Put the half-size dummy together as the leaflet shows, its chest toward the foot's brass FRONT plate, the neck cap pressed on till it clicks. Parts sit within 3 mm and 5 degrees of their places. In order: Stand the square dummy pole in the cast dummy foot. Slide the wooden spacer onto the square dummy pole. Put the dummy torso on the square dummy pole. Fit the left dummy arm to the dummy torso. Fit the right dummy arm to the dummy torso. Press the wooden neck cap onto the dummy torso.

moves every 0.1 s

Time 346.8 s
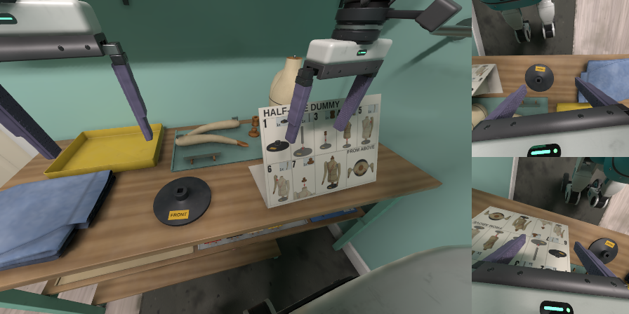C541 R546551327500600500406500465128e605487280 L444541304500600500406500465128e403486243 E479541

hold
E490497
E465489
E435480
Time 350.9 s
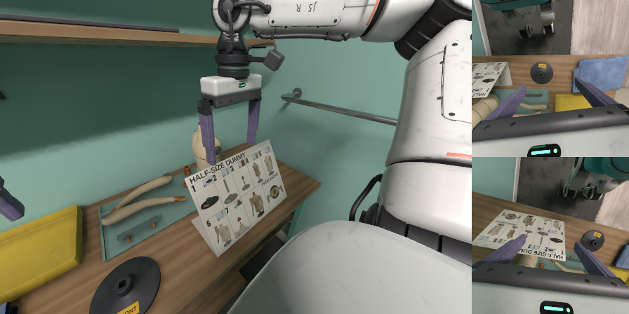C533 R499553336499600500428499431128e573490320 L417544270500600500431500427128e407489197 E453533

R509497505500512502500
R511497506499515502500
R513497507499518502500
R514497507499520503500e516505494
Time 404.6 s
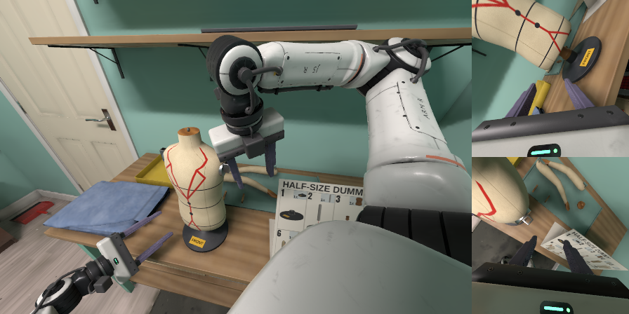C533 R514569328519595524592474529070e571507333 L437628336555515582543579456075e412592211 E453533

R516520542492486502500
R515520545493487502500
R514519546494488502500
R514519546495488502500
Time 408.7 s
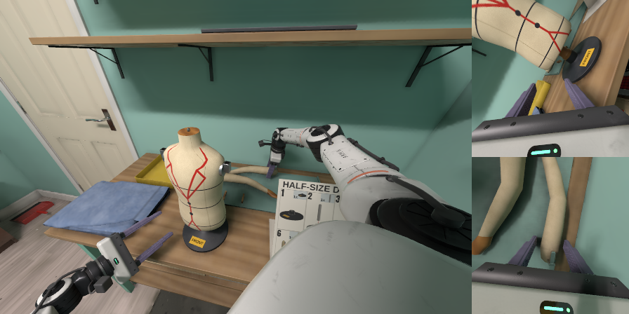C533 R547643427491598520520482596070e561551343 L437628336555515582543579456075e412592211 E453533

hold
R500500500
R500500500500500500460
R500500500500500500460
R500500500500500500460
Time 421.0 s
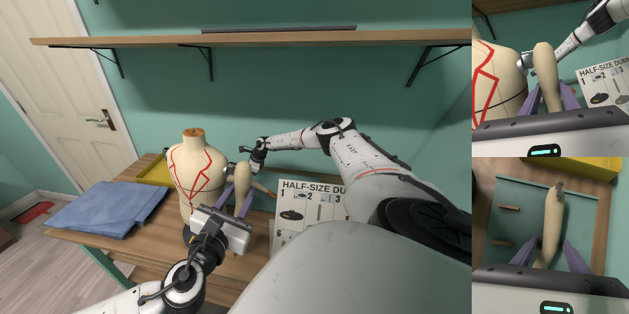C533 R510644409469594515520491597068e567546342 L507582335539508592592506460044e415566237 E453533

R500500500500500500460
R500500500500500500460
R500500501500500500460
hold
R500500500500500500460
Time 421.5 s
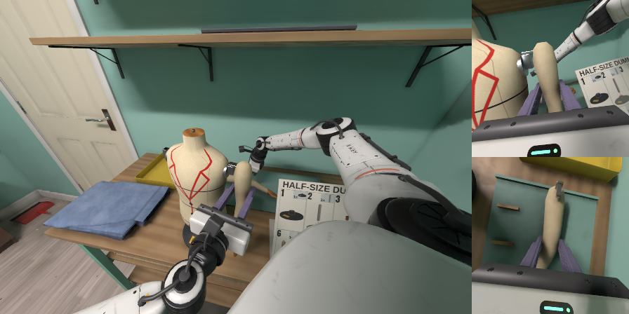C533 R510644409469594515520491597042e567546342 L507582335539508592592506460044e415567237 E453533

R500500500500500500490
R500500500500500500490
R500500500500500500490
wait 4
L499501501500500500514
hold
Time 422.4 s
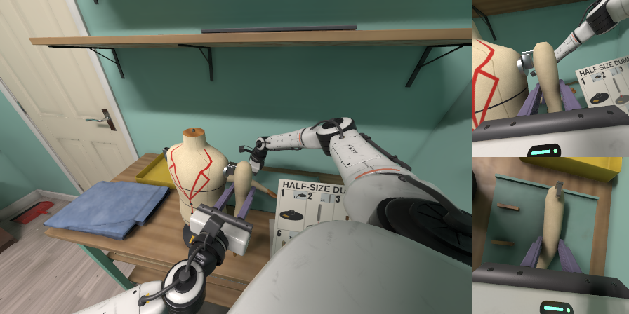C533 R510644409469594515521491597041e567546342 L507582335539508592592506460047e415566237 E453533

hold
L500500500
R500496500 L498499496
R499488500 L495499488
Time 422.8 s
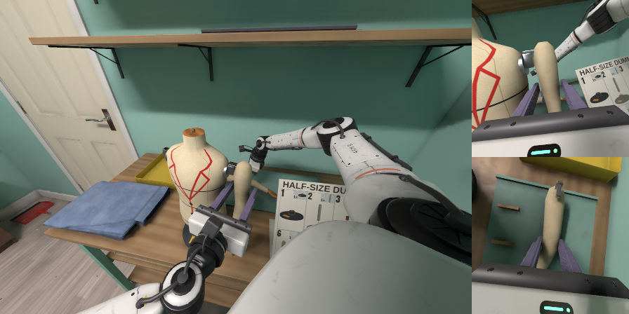C533 R510643409469594515520491597041e567545342 L506582334539508592592506460058e415567236 E453533

R496477498502500501500 L492497479499500499500
R494467495505500502500 L490495474499501499500
R492459492506500503500 L491491471498503499517
R490454490508500503500 L493486470496506497500
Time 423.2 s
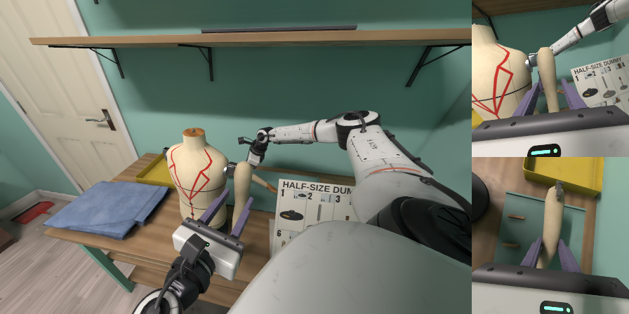C533 R507627407466591523521484596041e575540339 L502579322542510590590503457059e407564231 E453533

R489452488509500503500 L495479471494510495500
R489451487508500504500 L497474472493513493500
R490451486507500504500 L497471474491514493500
R491452485507500504500 L495469477490514493500
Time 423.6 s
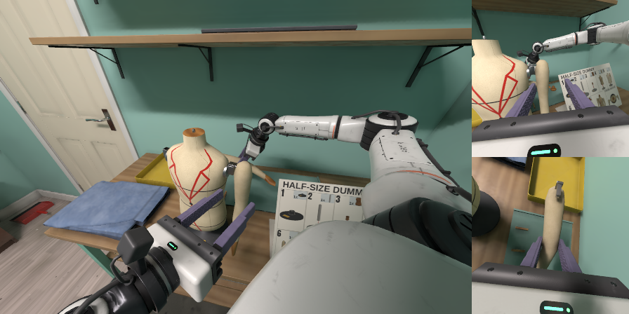C533 R503606401462586535523472593041e587539333 L500568310559515579580488442075e397550221 E453533

R492452485507501504500 L492469480490514492500
R493452484506501504500 L489469485490514491500
R493452482505501505500 L485469490490513491500
R494453482504502505500 L482468495489512491500
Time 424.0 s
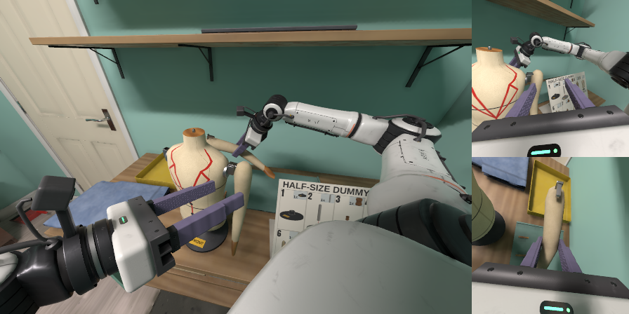C533 R500585393457579543527465590041e594540328 L494554304576517563565468431075e391532211 E453533

R494454481504503505500 L479467501488512491500
R494455480504502505500 L476467508488511490500
R495455479503502505500 L475467514489509489500
R495455478502503506500 L474468521489508489500
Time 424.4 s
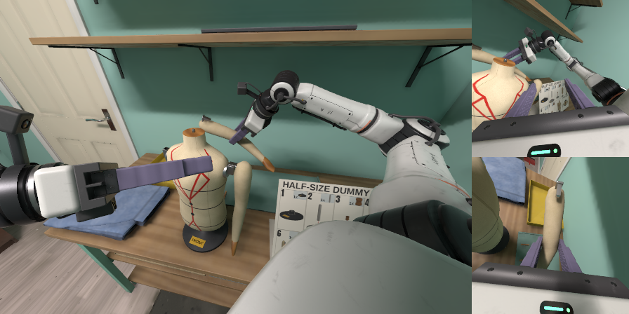C533 R498567386454574549532463587041e596541326 L485541308586515549550449430075e393519209 E453533

R495456477501504506500 L474468528489506489500
R495457476501504506500 L476469534489503488500
R495457474501505506500 L481471539490500487500
R496458473500506507500 L487472543492497486500e519504532
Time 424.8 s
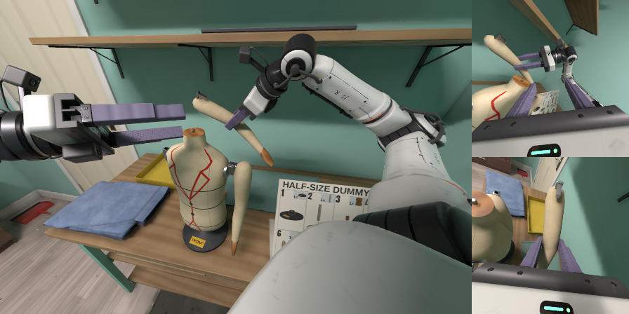C533 R496548375451568554542464583041e595538327 L475528322591507542534430437075e399518220 E453533

R496459471499506507500 L494473545494495486500
R495461470498507507500 L502476546495492486500
R494463468497508508500e487476506 L508479541497491486500
R494466466496509508500 L511483534499491488500
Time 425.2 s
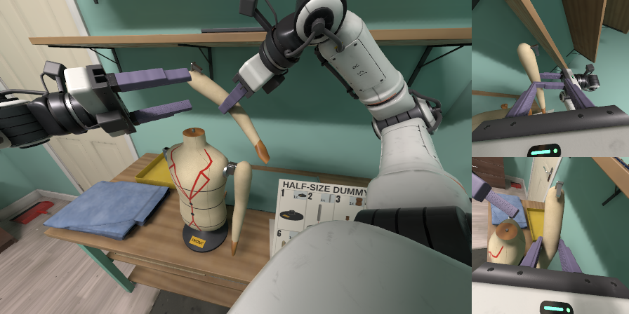C533 R494529360450563559557473578041e590531330 L476516343586490551522419446075e408521233 E453533

R495470468496509507500 L509489522499493493500
R495478473496508506500 L504496510500496497500
R496485482497505504500
R498493492498502502500
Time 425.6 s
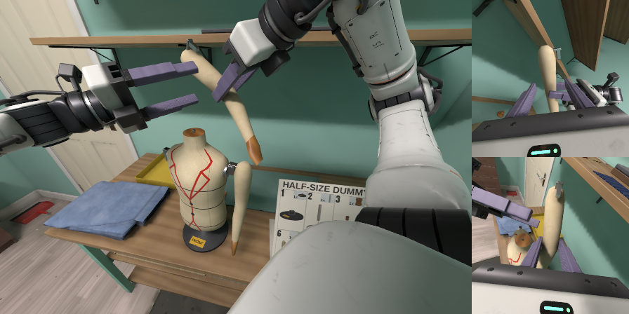C533 R493520350451563561566481573041e584521332 L478514347583486554521418448075e411523236 E453533

hold
hold
hold
L506499505
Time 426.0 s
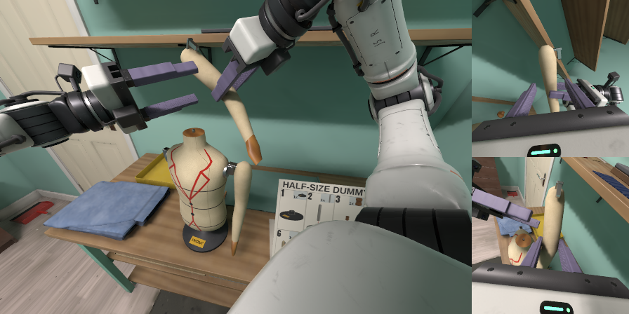C533 R493520350451563560566482573041e583520332 L478514347583486555521418448075e410523236 E453533

L514498510
L520497513499500500500
L521496514
L519496513
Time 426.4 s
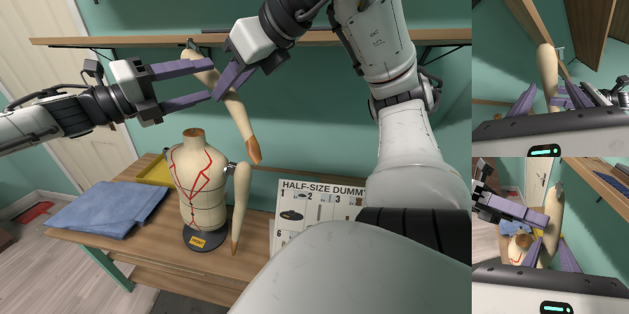C533 R493520350451563560566482573041e583520332 L486513353583487554521417448075e417523241 E453533

L516498511
L511498509
L507498506
L504499502
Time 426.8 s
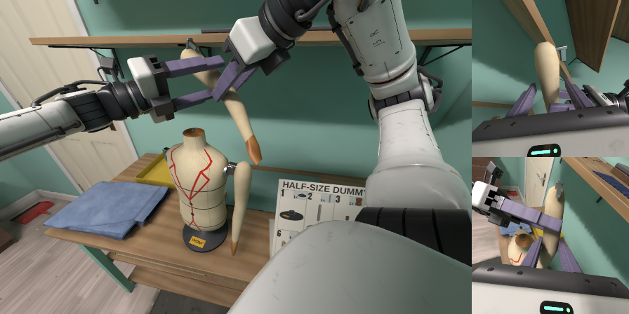C533 R493520350451563560566482573041e583520332 L491512356583487555521417448075e423523245 E453533

hold
L500500500
L499500500500500500460
L500500500500500500460
L500500500500500500460
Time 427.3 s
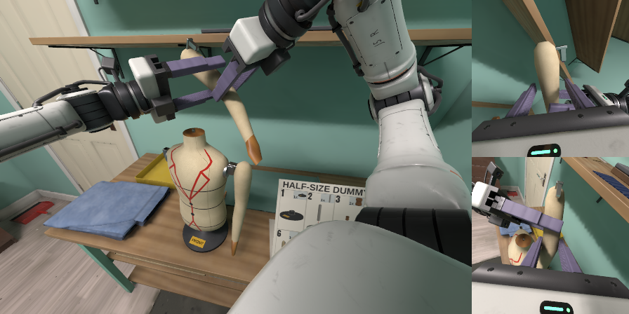C533 R493520350451563560566482573041e583520332 L491512356583487555521417448074e423524245 E453533

hold
L500500500500500500460
L500500500500500500460
R500500500501500500534 L500500500500500500490
